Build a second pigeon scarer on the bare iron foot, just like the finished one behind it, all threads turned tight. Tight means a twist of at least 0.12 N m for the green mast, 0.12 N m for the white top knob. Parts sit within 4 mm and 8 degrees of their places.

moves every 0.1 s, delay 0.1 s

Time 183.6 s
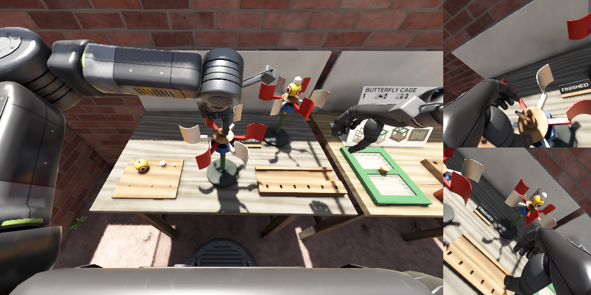C550 R584574320500600500484500599046t515516624i520577625m504577625r487578622l472580609e637551240 L499575341510599507533503406069t515496624i521413625m504412625r488415622l470410609e423526311 E500550

L444478503498500503500
L430495504497500503500
L424502504497500503500e439512471
L424504504497500503500e442513466
L425505504498500503500e445515462
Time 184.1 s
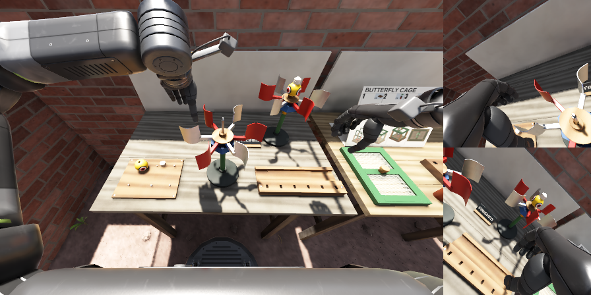C550 R583575320500600500484500599046t515516624i520577625m504577625r487578622l472580609e637551240 L474565343506600504533502406078t515500624i521407625m504407625r488407622l472405607e402524302 E500550

L428511503498500503500
L430521503498500503500
L436534503
L444546504499500502500
L452555503e474529468
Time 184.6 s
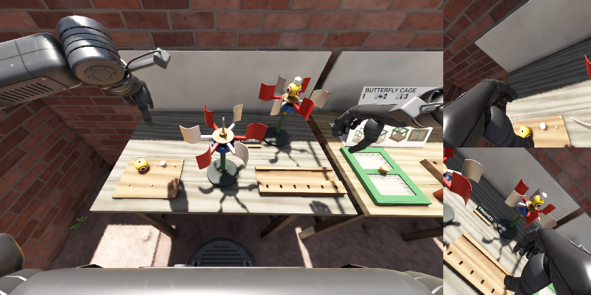C550 R584574320500600500484500599046t515516624i520577625m504577625r487578622l472580609e638551240 L442572344502600500533500406078t515500624i521407625m504407625r488407622l472405607e379535284 E500550

L457561503e479526470
L460562502
L460562502
L460562502
L460562502
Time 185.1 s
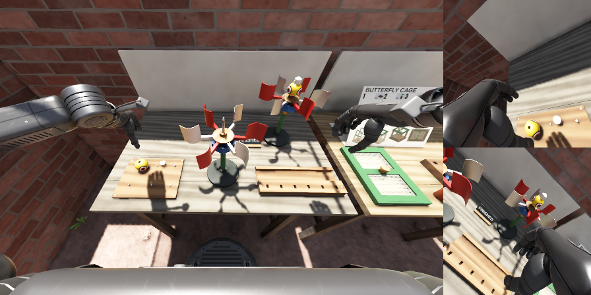C550 R584574320500600500484500599046t515516624i520577625m504577625r487578622l472580609e638551240 L421600345500600500533500405078t515500624i521407625m504407625r488407622l472405607e369547270 E500550

L465562502
L473560502e499512496
L484552501
L493540500
L499526500
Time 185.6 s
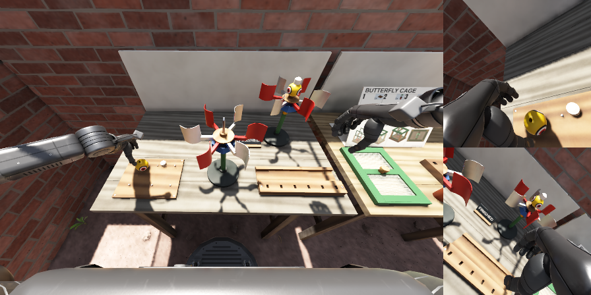C550 R584574320500600500484500599046t515516624i520577625m504577625r487578622l472580609e638551240 L407628346501600500533500405078t515500624i521407625m504407625r488407622l472405607e367555265 E500550

L501512500
hold
R500499500
hold
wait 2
L501499501
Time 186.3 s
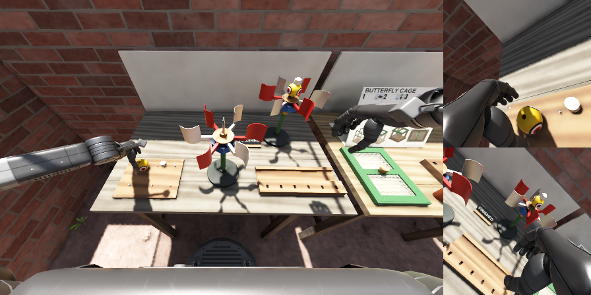C550 R584575320500600500484500599046t515516624i520577625m504577625r487578622l472580609e638551240 L406635346500600500533500406078t515500624i521407625m504407625r488407622l472405607e368557266 E500550

hold
hold
hold
L500507500t500495500i500502500m500503500r500502500l500502501
L500515499500500501500t500493500i500504500m500505500r500504500l500504502
L500522499t500493500i500505500m500505500l500504502
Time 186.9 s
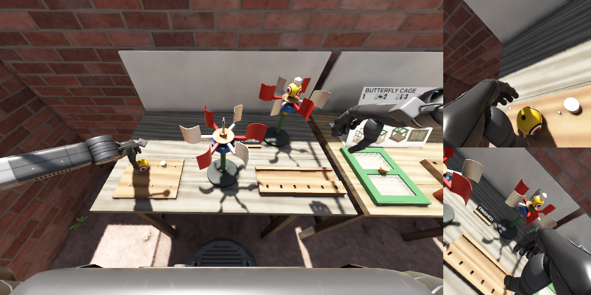C550 R584575320500600500484500599046t515516624i520577625m504577625r487578622l472580609e638551240 L407635347500600500533500406077t515499624i521407625m504407625r488407622l472406607e368557266 E500550

L500521499t500494500i500505500m500505500r500504500l500504501
L500516500t500494500i500505500m500505500r500504500l500506501
L501511500t500495500i500505500m500505500r500504500l500503500
Lt500495500i500505500m500505500r500504500
Lt500496500i500505500m500505500r500504500l499497498
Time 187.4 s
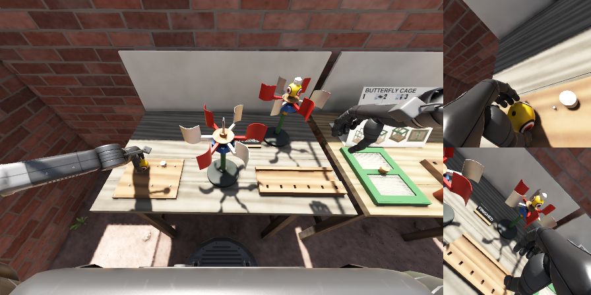C550 R584575320500600500484500599046t515516624i520577625m504577625r487578622l472580609e638551240 L407644346500600500533500406058t515489624i521415625m504415625r488414622l473417611e369560269 E500550

Lt500496500i500505500m500505500r500505500l499497498
Lt500501500i501500500m500505500r500505500l499497498
Li501500500m500499500r500505500l499497498
Lt500493500i500503500m500500499r500505500l499503498
Lt501486499i499507500m500501500l499505498
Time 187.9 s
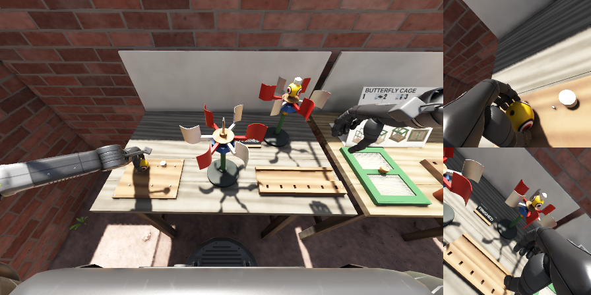C550 R584575320500600500484500599046t515516624i520577625m504577625r487578622l472580609e638551240 L407645346500600500533500406053t515488624i521419626m504421625r488421622l473418611e369561269 E500550

Lt501483498i499509499m500504499
Lt501486498m500505500
Lt501486498i500511499m500507499r500502500l500501500
L500495500
L500488500
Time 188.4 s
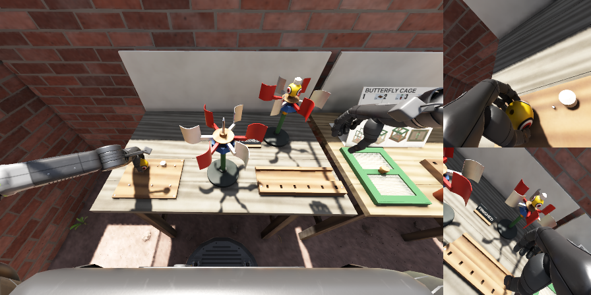C550 R584575320500600500484500599046t515516624i520577625m504577625r487578622l472580609e638551240 L407644346500600500533500406049t515484624i521419626m504420625r488424622l472423609e369561269 E500550

L500477500t500485498
L501466500
L507452500
L514441499e497483495
L525438499e501480505
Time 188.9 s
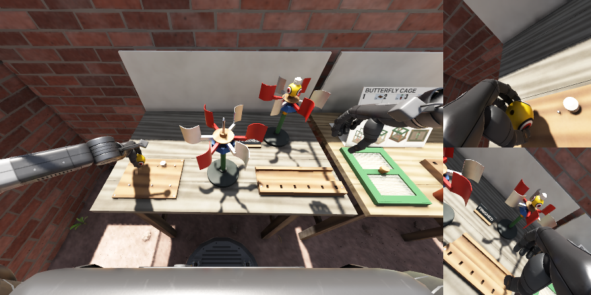C550 R584575320500600500484500599046t515516624i520577625m504577625r487578622l472580609e638551240 L407633346500600500533500406049t515484624i521420626m504421625r488426622l473423609e368557266 E500550

L534440498499500500500e505482513
L540443498e509484520
L541443498e512482524
L541443498
L540443498
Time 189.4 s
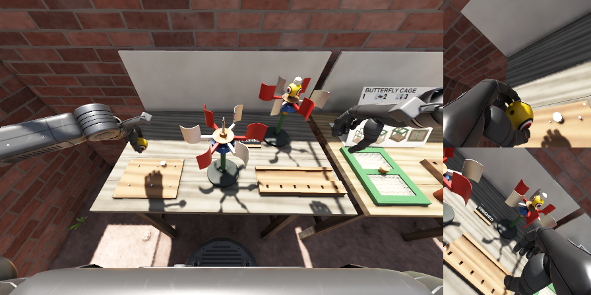C550 R584574320500600500484500599046t515516624i520577625m504577625r487578622l472580609e638551240 L422605345500600500533500406049t515484624i521420626m504421625r488426622l473423609e370549271 E500550

L541443498
L541444498
L543446498
L546449498e532467531
L552456497e538467533
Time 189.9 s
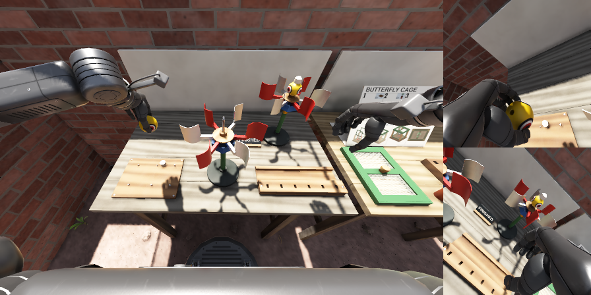C550 R584574320500600500484500599046t515516624i520577625m504577625r487578622l472580609e638550241 L442578344500600500533500406049t515484624i521420626m504421625r488426622l473423609e379537285 E500550

L557464497e544468533
L563475497e551474534
L566483497e557478533
L568488496e559480529
L567491495e561474520
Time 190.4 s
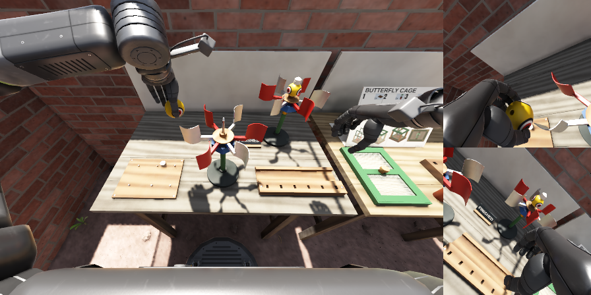C550 R584575320500600500484500599046t515516624i520577625m504577625r487578622l472580609e637551240 L469564343499600499533500406049t515484624i521420626m504421625r488426622l473423609e401524300 E500550

L566492495e562474514
L562495495e560481511
L545502497e544494510
L525508498e524501507
L507508500
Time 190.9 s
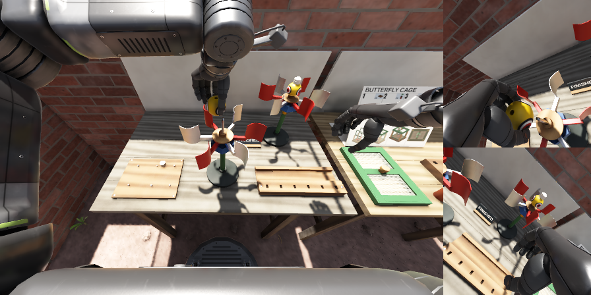C550 R584574320500600500484500599046t515516624i520577625m504577625r487578622l472580609e637551241 L498561341499600499533500406049t515484624i521420626m504421625r488426622l473423609e427514308 E500550

hold
hold
hold
hold
hold
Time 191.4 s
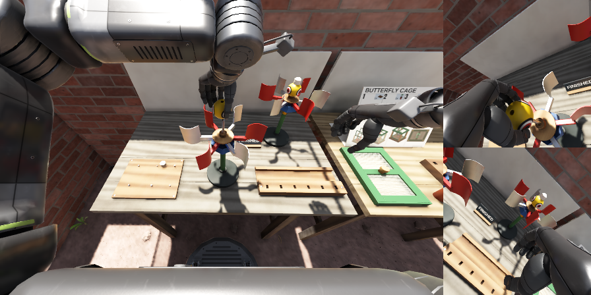C550 R583575320500600500484500599046t515516624i520577625m504577625r487578622l472580609e637551240 L500564341500600500533500406049t515484624i521420626m504421625r488426622l473423609e430516309 E500550

hold
L498500498
hold
hold
hold
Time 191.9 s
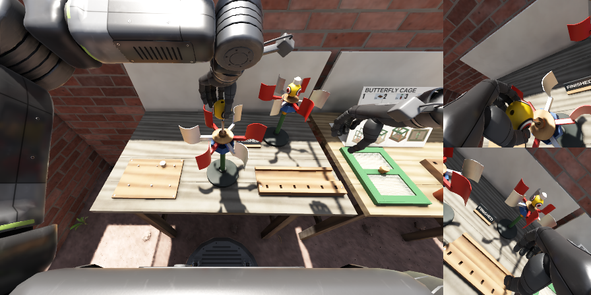C550 R584575320500600500484500599046t515516624i520577625m504577625r487578622l472580609e637551240 L500564341500600500533500406049t515484624i521420626m504421625r488426622l473423609e430516309 E500550

L499499499500500499500
L499499499500500497500
L500500499500500496500
L499502499
L499504499499500498500
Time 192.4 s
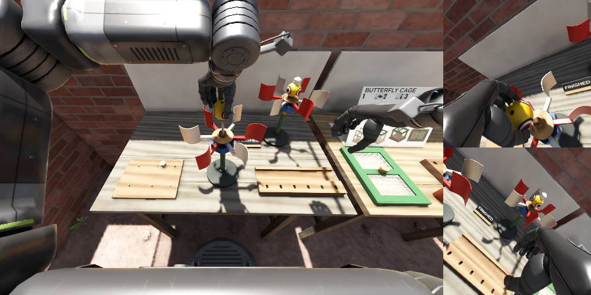C550 R584575320500600500484500599046t515516624i520577625m504577625r487578622l472580609e637551240 L501564341503600499533498406049t515484624i521420626m504421625r488426622l473423609e428516309 E500550

L499505499
L499506499
L499506499
L499506499
L499505499
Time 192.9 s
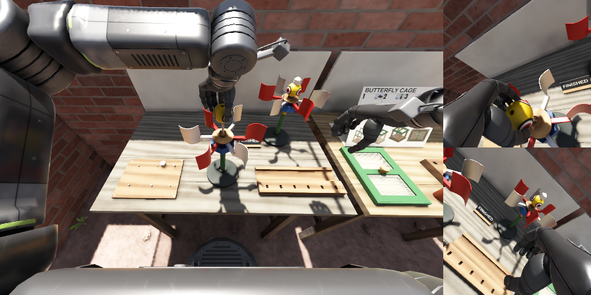C550 R584575320500600500484500599046t515516624i520577625m504577625r487578622l472580609e637551240 L501567341504600498533497406049t515484624i521420626m504421625r488426622l473423609e428518309 E500550

L499505499
hold
hold
hold
L499504499
L499509499
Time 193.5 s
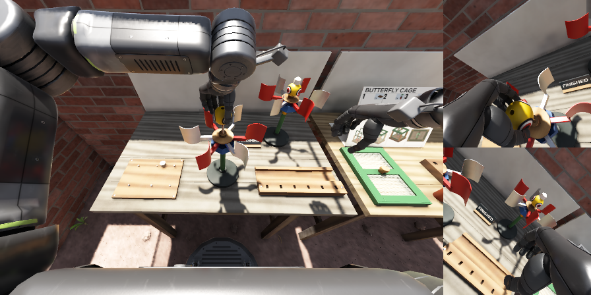C550 R584575320500600500484500599046t515516624i520577625m504577625r487578622l472580609e637551240 L501569341504600499533497406049t515484624i521420626m504421625r488426622l473423609e428519310 E500550

L499517499
L499520499
L499522500
L498519499
L498513499
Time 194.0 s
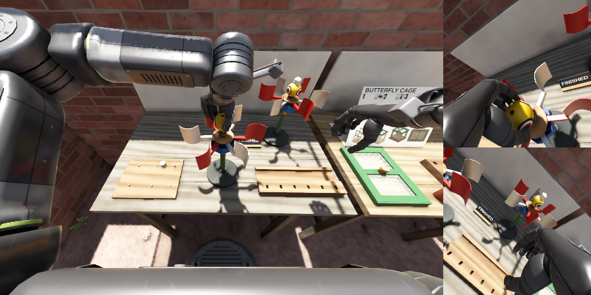C550 R584575320500600500484500599046t515516624i520577625m504577625r487578622l472580609e637551240 L501576341504600499533497406049t515484624i521420626m504421625r488426622l473423609e428523311 E500550

L498507499
L499503499
L499502499
hold
hold
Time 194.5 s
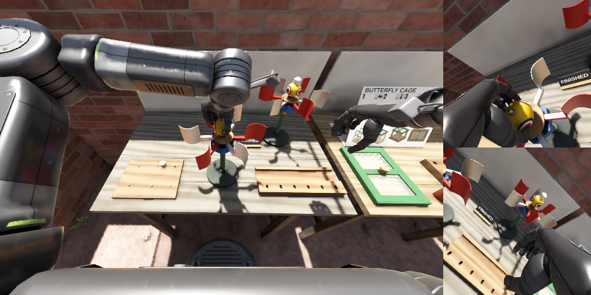C550 R584575320500600500484500599046t515516624i520577625m504577625r487578622l472580609e637551240 L501580341504600499533497406049t515484624i521420626m504421625r488426622l473423609e428525312 E500550

Lt501492499i500505499m500503499
Lt499500500i500501500m500501500
L499499500t500501500i500499500m500499500r500499500l500499500
Lt500501500i500498500m500498500r500498500l500498500
L499497499t500502500i500498500m500497500r500497500l500497500
L498495499t500502500i500497500m500497500r500496500l500496500e501494498
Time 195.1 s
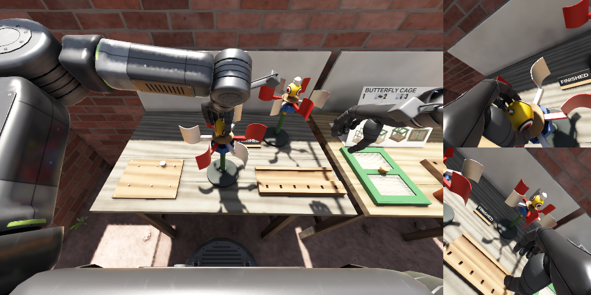C550 R584575320500600500484500599046t515516624i520577625m504577625r487578622l472580609e637551240 L501580341504600498533497406053t515486624i522418626m504419625r488425622l472423609e428525312 E500550

L498489499t500506500i500495500m500495500r500490500l500490500
L498481500i500497500m500497500r500491500
L499470499
L496462500
L478466502
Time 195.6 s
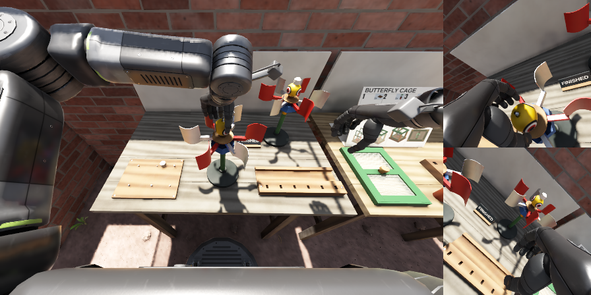C550 R584575320500600500484500599046t515516624i520577625m504577625r487578622l472580609e637551240 L501574341504600499533497406063t515492624i522414626m504414625r488414622l472412609e428521311 E500550

L456476506501500501500
L438490508e447501482
L431497509e443506478
L429501509500500501500e443511475
L430503509500500502500e446514473
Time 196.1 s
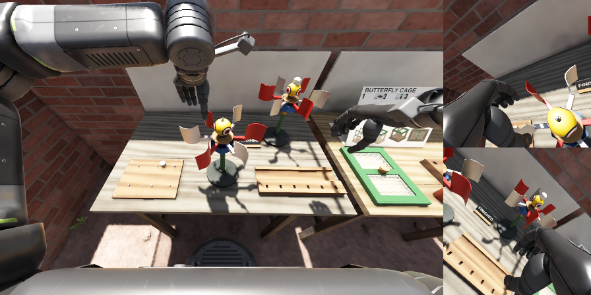C550 R583575320500600500484500599046t515516624i520577625m504577625r487578622l472580609e637551240 L482565343503600500533498406063t515492624i522414626m504414625r488414622l472412609e410519304 E500550

L431505509e449517470
L434509509e452521469
L438522508500500501500e457526470
L445536507e464528473
L459551505500500501500e473529480
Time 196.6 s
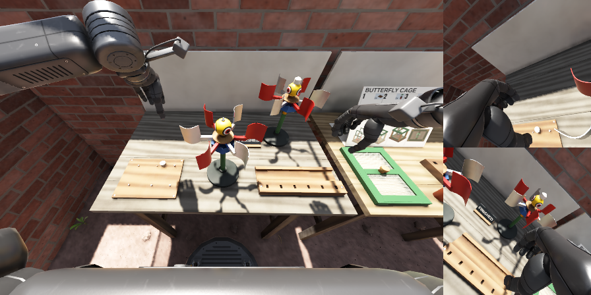C550 R584575320500600500484500599046t515516624i520577625m504577625r487578622l472580609e637551240 L451569348502600500533499406063t515492624i522414626m504414625r488414622l472412609e387528290 E500550

L471560504e482528487
L481566502
L484567502
L486567501
L485567502e496526498
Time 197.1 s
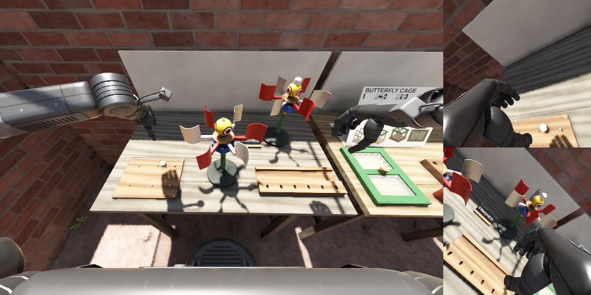C550 R584575320500600500484500599046t515516624i520577625m504577625r487578622l472580609e638551240 L437596350501600499533499406063t515492624i522414626m504414625r488414622l472412609e378542284 E500550

L485567502e498524500
L486566502
L489563501
L493556500
L497544500
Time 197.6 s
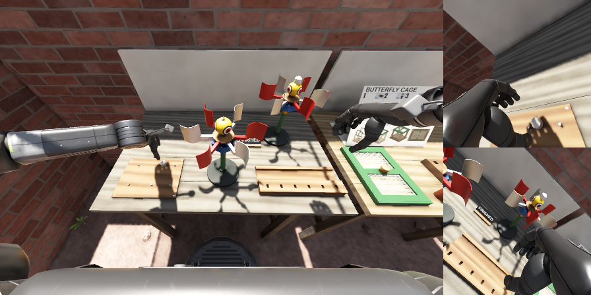C550 R584574320500600500484500599046t515516624i520577625m504577625r487578622l472580609e638550241 L431627350500600499533499406063t515492624i522414626m504414625r488414622l472412609e377553284 E500550

L499531500e506513506
L500516500e504505504
hold
L500500500
hold
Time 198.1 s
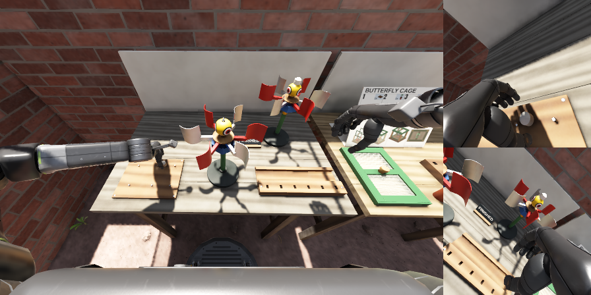C550 R584575320500600500484500599046t515516624i520577625m504577625r487578622l472580609e638551240 L430641351501600499533499406063t515492624i522414626m504414625r488414622l472412609e379560285 E500550

hold
L499505499501500501500t500494500i499504500m500505500r500505500l500505500
L499510499
L499515499i500504500m500505500l500504500
L500514500t500496500i500505500m500505500r500505500l500504500
L500511499t500496500m500505500r500505500l500505500
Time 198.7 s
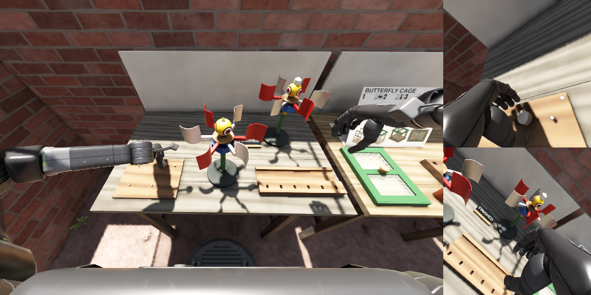C550 R584575320500600500484500599046t515516624i520577625m504577625r487578622l472580609e638551240 L430645350500600500533500406054t515487624i521418626m504419625r488418622l472417609e379562286 E500550

L499507499t500496500i500505500m500505500r500505500
L499503500t500496500i500505500m500505500r500505500l500504500
Lt500496500i500506500m500505500r500506500l500505500
Lt500496500i500506500m500505500r500506500
Lt500496500i500506500m500505500r500506500l500505500
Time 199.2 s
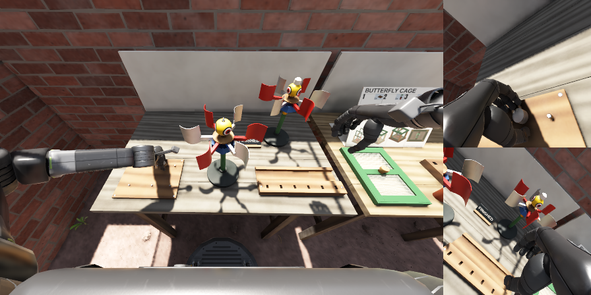C550 R584575320500600500484500599046t515516624i520577625m504577625r487578622l472580609e638551240 L430648350500600500533500406040t515482624i521425626m504427625r488426622l472424609e380564287 E500550

Lt500496500i500506500m500505500r500506500l500505500
Lt500495500i500506500m500505500r500506500l500505500
Lt500495500i500506500m500505500r500506500l500505500
Lt500495500i500506500m500505500r500506500l500505500
Lt500495500i500506500m500505500r500506500l500505500
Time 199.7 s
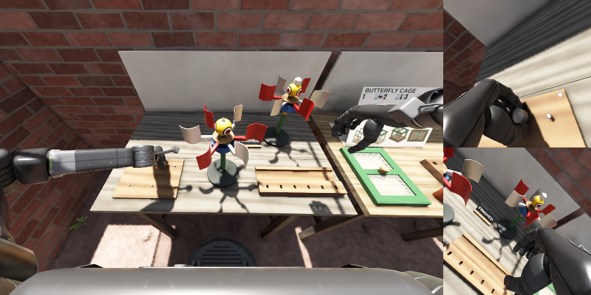C550 R584575320500600500484500599046t515516624i520577625m504577625r487578622l472580609e638551240 L430648350500600500533500406025t515475625i521435626m504435625r488436622l472431609e380564287 E500550

Lt500499500i500502500m500505500r500506499l500506500
Li500501499m500505500r500506499l500506500
Lt501493498i500505498m500500499r500503500l500506500
Lt501484496i500509498m501501499
Lt502477493i499512497m501503498
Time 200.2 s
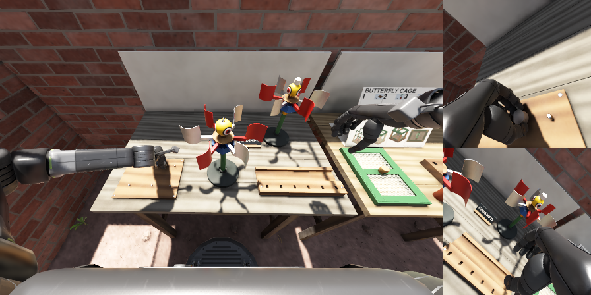C550 R584575320500600500484500599046t515516624i520577625m504577625r487578622l472580609e638551240 L430648350500600500533500406021t515474625i521438625m504440626r488445621l472440609e380563287 E500550

Li499513496m500505498
Lt502479494i499514495m500507497r500501500l500501500
L499495500t502480494
L499488500
L500476500
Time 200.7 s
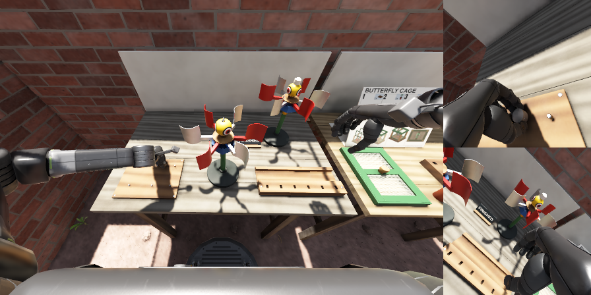C550 R584575320500600500484500599046t515516624i520577625m504577625r487578622l472580609e638551240 L430648350500600500533500406018t515471624i522438626m504439625r488445622l472443609e380563286 E500550

L501465499500498500500e495482497
L504450499500492500500e499479501
L508439498500483500500e503475507
L514432498500473500500e513474518
Re500500501 L520433497499466500500e524475529
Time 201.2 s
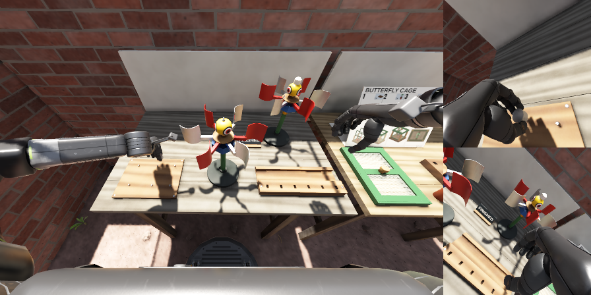C550 R584574320500600500484500599046t515516624i520577625m504577625r487578622l472580609e638551240 L431630350500600501542501409018t515471624i522438626m504439625r488446622l472443609e379556286 E500550

L523432497499461500500e532474534
L525433496499458500500e540467536
L524433496499457500500e546452532
L525432495499458500500e550437524
L526433495500461501500e552430514
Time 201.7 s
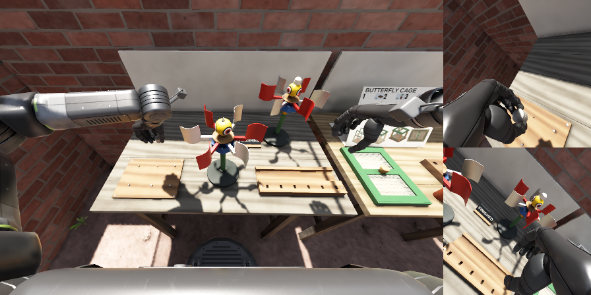C550 R584575320500600500484500599046t515516624i520577625m504577625r487578622l472580609e638551240 L441599348500600500586500449018t514471624i522438626m504439625r488446622l472443609e393541300 E500550

L530435494500465501500e556429505
L539442493500468500500e563433499
L548452491500470500500e571441495
L558466489500473500500e576455495
L563478488500478500500e576470496
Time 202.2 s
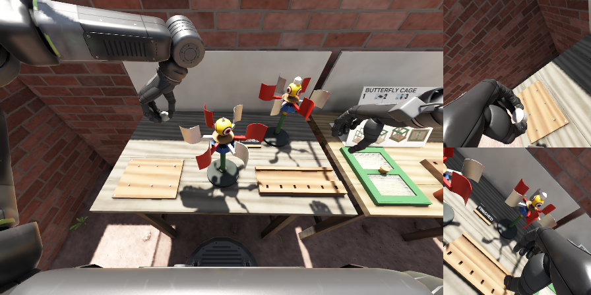C550 R584575320500600500484500599046t515516624i520577625m504577625r487578622l472580609e637551240 L457571346500600500600500504018t514471624i522438626m504439625r488446622l472443609e420510303 E500550

L567487488500484499500e571485497
L567491488500489499500t504480494e562501502
L566492488500492499500e559509503
L563495488500494499500e560509498
L546502491500496499500
